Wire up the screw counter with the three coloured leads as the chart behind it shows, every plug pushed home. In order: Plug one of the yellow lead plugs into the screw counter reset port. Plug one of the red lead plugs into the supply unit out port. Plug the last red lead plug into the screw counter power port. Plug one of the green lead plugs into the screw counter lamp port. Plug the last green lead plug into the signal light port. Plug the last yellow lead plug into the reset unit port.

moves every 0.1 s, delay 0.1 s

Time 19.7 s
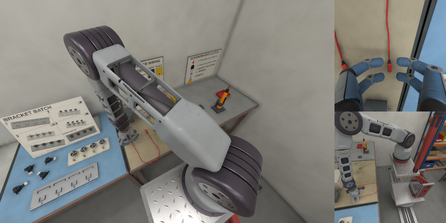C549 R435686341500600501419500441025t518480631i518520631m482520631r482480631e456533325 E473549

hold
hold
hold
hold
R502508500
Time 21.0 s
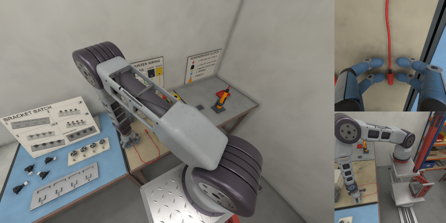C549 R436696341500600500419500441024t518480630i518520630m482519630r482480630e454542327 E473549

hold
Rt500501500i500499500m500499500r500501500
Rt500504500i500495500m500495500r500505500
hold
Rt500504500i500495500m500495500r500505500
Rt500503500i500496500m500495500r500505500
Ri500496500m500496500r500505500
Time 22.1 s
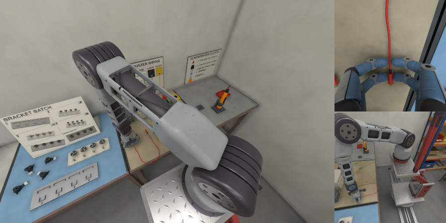C549 R436696341500600500419500442005t518489630i518510630m482513630r482486630e454542327 E473549

Rt500504500i500496500
Rt500504501i500496501
Ri500495500
Rt500504500i500495500
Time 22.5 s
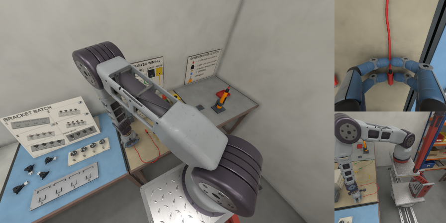C549 R436696341500600500419500441000t518492631i518508631m482514630r482486630e454542327 E473549

Rt500503498i500494497m500495498r500505498
R500502500500500500500t500510492i500483488m500484491r500516491
Rt500517486i500475479m500475483r500525483
Rt500518485i500473477m500474481r500526481
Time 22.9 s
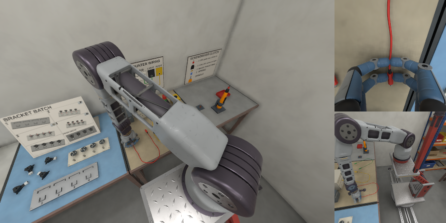C549 R436696341500600500419500441000t518493630i518506630m482511629r482489629e454542327 E473549

R500499500m500475482
R500491500t500517487
R499481501500501500500i500476480
R498469507499502500500
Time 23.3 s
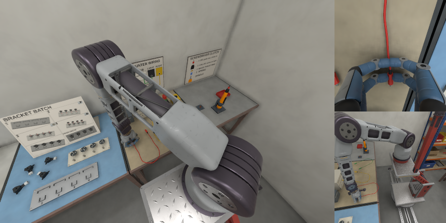C549 R436691341500600500418500442000t518495629i518504628m482511629r482489629e454539327 E473549

R497464515499503500500
R494470530500504500500
R491482542500504499500
R491494548500504499500
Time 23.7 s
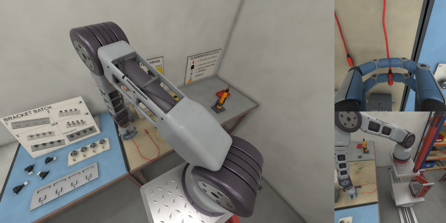C549 R433681352500600500416500446000t518494629i518504629m482511629r482489629e460531329 E473549

R491501545500503500500
R492509537500503500500
R493514528500504500500
R495516517500504500500
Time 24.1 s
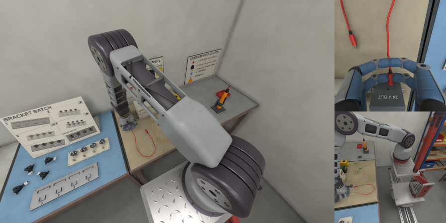C549 R430684368501600499413500450000t518494629i518504629m482511629r482489629e463539336 E473549

R497514509500503500500
R499509503
R500503501501501501500
R500500500
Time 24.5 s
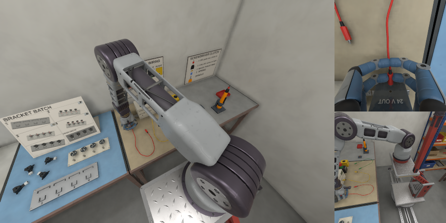C549 R429688370500600499412500453000t518494629i518504629m482511629r482489629e462543338 E473549

hold
hold
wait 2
R498500503
R497501506501501500500
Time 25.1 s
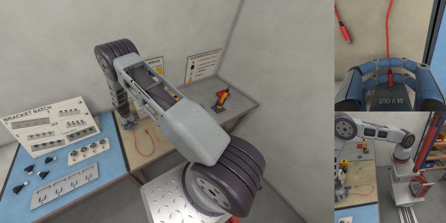C549 R429688370500600500412500453000t518494629i518504629m482511629r482489629e462543338 E473549

R496501507
R497501506501501501500
R497500506
R497500506
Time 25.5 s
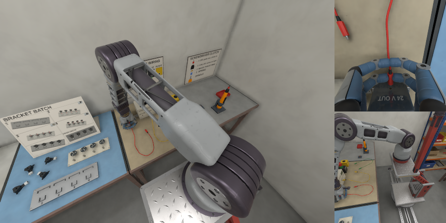C549 R428688373499600501411500454000t518494629i518504629m482511629r482489629e462544338 E473549

R497500506
R497500505
R497499505
R496499506
